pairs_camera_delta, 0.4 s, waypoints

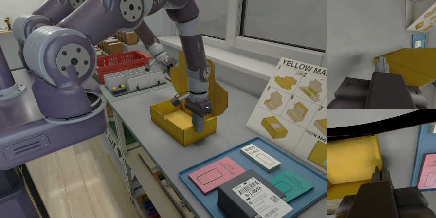R 129 70 863, 7 87 48, 54 37 -76, 9. L 67 -126 1093, 55 83 1, 12 -6 -99, 0. Base. Camera 1323, -6 -88 -48

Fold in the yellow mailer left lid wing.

R: position x=+1 y=+9 z=+4 rotation rx=-0.2 ry=-0.2 rz=+0.0 grip=-8 | L: position x=-31 y=+27 z=-42 rotation rx=+6.8 ry=-0.7 rz=-6.0 | base forward=+0 left=+0 turn_left=+0.0
